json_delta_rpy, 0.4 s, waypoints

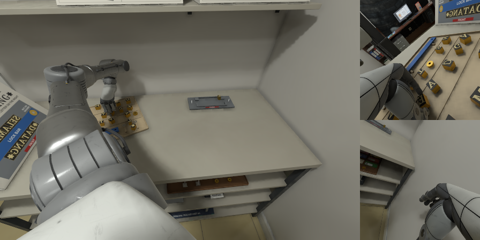R 468 -332 912, 0 0 -100, 91 42 0, 104, tips 9 -10 133, 25 112 135, 6 113 135, -11 113 131. L 233 809 829, 0 0 -100, 64 77 0, 18, tips 15 -26 134, 17 -74 135, 7 -47 80, -11 -43 71. Base. Head 50 43. Camera 106 66 1374, 47 56 -68, 77 -64 0

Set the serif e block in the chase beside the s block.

{"right": {"position": {"x": -0.1, "y": -0.3, "z": -0.1}, "rotation": {"roll": 0.1, "pitch": 0.0, "yaw": 0.0}, "thumb": {"thumb_x": 0.0, "thumb_y": 0.1, "thumb_z": 0.0}, "index": {"index_x": 0.0, "index_y": -0.2, "index_z": 0.1}, "middle": {"middle_x": 0.1, "middle_y": -0.1, "middle_z": 0.1}, "ring": {"ring_x": 0.0, "ring_y": -0.2, "ring_z": 0.1}}, "left": {"position": {"x": 0.3, "y": -0.2, "z": -0.3}, "grip": 0.13, "thumb": {"thumb_x": 0.5, "thumb_y": -2.5, "thumb_z": 0.0}, "index": {"index_x": -0.5, "index_y": 3.5, "index_z": 0.0}, "middle": {"middle_x": 0.0, "middle_y": -0.1, "middle_z": 0.2}, "ring": {"ring_x": 0.0, "ring_y": 0.1, "ring_z": 0.0}}}
